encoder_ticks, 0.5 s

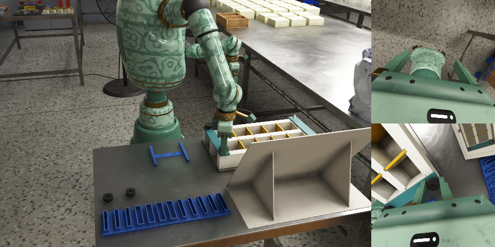R joints 10 110 -80 84 -39 35 -47, 122 -694 889, 0 0 -100, -37 -93 0, 31. L joints 28 -6 -38 87 63 -139 94, 411 13 836, 0 0 -100, 0 -100 0, 110. Torso joints 377. Base. Camera -263 -1676 1545, 22 86 -47, 97 -24 1
2158,3295,1143,3003,1609,2443,1512,31,2367,1984,1614,3038,2768,468,3116,110,377,0,0,2048

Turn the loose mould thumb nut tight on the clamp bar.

1983,3310,1237,3003,1783,2413,2120,21,2368,1983,1614,3037,2768,468,3116,110,377,0,0,2048
